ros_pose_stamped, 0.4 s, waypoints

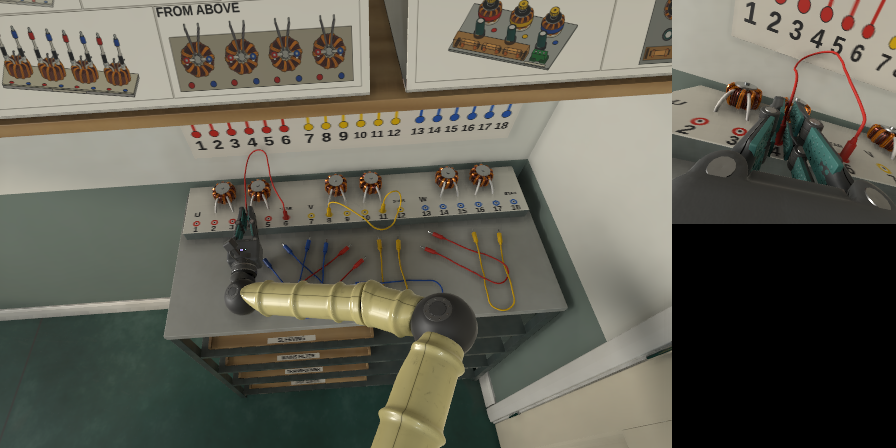R 846 146 69, 96 26 1, 26 -96 1, 11. Base. Camera 302 -233 965, 53 13 -84, 20 -98 -3
pose: {position: {x: 0.8461, y: 0.1458, z: 0.0690}, orientation: {x: -0.696, y: -0.098, z: -0.706, w: 0.091}}
gripper: {position: 0.0105}
base: {forward: 0.0000, left: 0.0000, turn_left: 0.000}

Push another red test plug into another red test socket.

pose: {position: {x: 0.8463, y: 0.1458, z: 0.0687}, orientation: {x: -0.696, y: -0.098, z: -0.706, w: 0.091}}
gripper: {position: 0.0497}
